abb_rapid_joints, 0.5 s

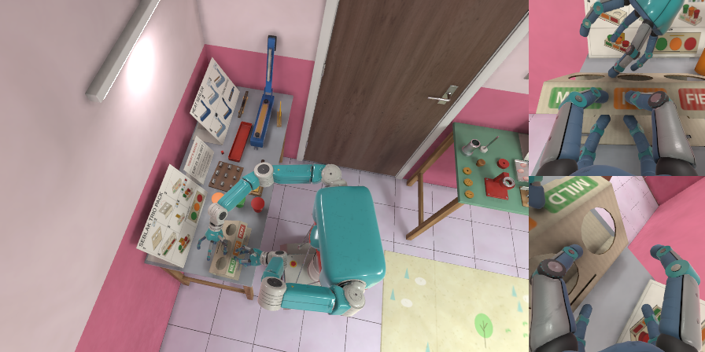R joints 82 27 -63 59 98 -57 52, 626 7 86, 20 61 -77, 97 -22 8, 112, tips 0 -63 123, 62 0 123, 0 63 123, -63 0 123. L joints 113 23 -123 120 -164 80 97, 500 32 67, 91 -22 -37, 9 -75 65, 32, tips 0 24 123, 24 0 123, 0 -22 123, -22 0 122. Torso joints 349. Base. Camera 398 407 1625, -2 -46 -89, -100 3 1
T_ROB_R: MoveAbsJ [82.4,27.0,-63.0,59.2,97.9,-56.9,52.3], vmax, fine, tool0;
T_ROB_R: g_MoveTo 112.1;
T_ROB_R: Set_thumb [0.0,-62.9,122.7];
T_ROB_R: Set_index [62.5,0.0,123.3];
T_ROB_R: Set_middle [0.0,62.7,123.0];
T_ROB_R: Set_ring [-62.7,0.0,122.9];
T_ROB_L: MoveAbsJ [112.6,22.8,-123.0,120.2,-163.8,80.5,96.6], vmax, fine, tool0;
T_ROB_L: g_MoveTo 32.4;
T_ROB_L: Set_thumb [0.0,23.6,123.3];
T_ROB_L: Set_index [23.9,0.0,122.9];
T_ROB_L: Set_middle [0.0,-22.1,122.6];
T_ROB_L: Set_ring [-22.2,0.0,122.4];
Set_torso [349.2];
Set_base [0.0,0.0,0.0];

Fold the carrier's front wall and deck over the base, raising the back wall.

T_ROB_R: MoveAbsJ [81.4,27.2,-63.5,60.6,96.9,-56.0,53.1], vmax, fine, tool0;
T_ROB_R: g_MoveTo 111.6;
T_ROB_R: Set_thumb [0.0,-62.5,123.2];
T_ROB_R: Set_index [62.9,0.0,122.6];
T_ROB_R: Set_middle [0.0,63.0,122.6];
T_ROB_R: Set_ring [-62.3,0.0,123.0];
T_ROB_L: MoveAbsJ [112.6,23.0,-123.0,120.1,-163.9,80.2,96.6], vmax, fine, tool0;
T_ROB_L: g_MoveTo 35.6;
T_ROB_L: Set_thumb [0.0,24.4,123.5];
T_ROB_L: Set_index [25.6,0.0,123.4];
T_ROB_L: Set_middle [0.0,-24.9,123.3];
T_ROB_L: Set_ring [-25.0,0.0,122.9];
Set_base [0.3,0.0,0.0];
